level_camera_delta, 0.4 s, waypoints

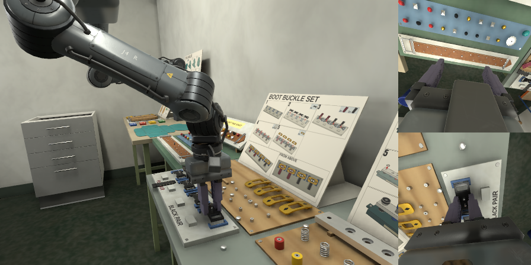R 8 290 552, 0 100 0, -95 0 -32, 21. L -103 128 1283, 0 100 0, 33 0 -94, 94. Base. Camera 1130, -1 20 98, 100 7 0

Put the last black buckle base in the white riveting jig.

R500502501500499500491 L500500500 B500500500
